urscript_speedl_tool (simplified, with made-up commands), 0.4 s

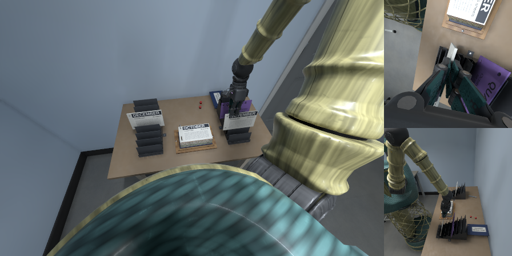R 224 531 489, 4 97 -24, -15 24 96, 4. Base. Head -30 54. Camera 1476, 0 81 59, 100 0 0

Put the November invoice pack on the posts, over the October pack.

speedl(in_tool([0.119, 0.011, -0.144, 0.37, 0.01, -0.01]), a=5)
rq_move(255)
set_base([0.000, 0.000, 0.000])
set_head([0.00, 0.00])
